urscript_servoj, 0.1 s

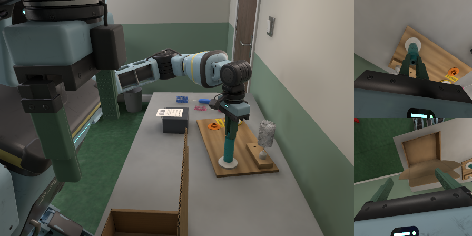R joints 19 139 56 98 -34 107 -132, 352 -249 434, 0 0 -100, 0 100 0, 110. L joints 132 41 -92 87 97 -95 75, 577 244 138, 0 0 -100, -48 88 0, 16. Torso joints 337. Base. Camera 470 -476 576, -9 88 -47, 100 9 -2
servoj([0.3364, 2.4248, 0.9779, 1.7167, -0.6006, 1.8720, -2.2961]) # right
rq_move(0) # right
servoj([2.3003, 0.7089, -1.6025, 1.5154, 1.6974, -1.6554, 1.3073]) # left
rq_move(218) # left
set_torso([0.337])
set_base([0.000, 0.000, 0.0000])

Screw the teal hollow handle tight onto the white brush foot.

servoj([0.3360, 2.4286, 0.9790, 1.7097, -0.5999, 1.8749, -2.2978]) # right
servoj([2.2833, 0.7087, -1.5932, 1.5151, 1.6859, -1.6560, 0.8156]) # left
rq_move(255) # left
set_torso([0.335])
set_base([0.000, 0.000, 0.0001])
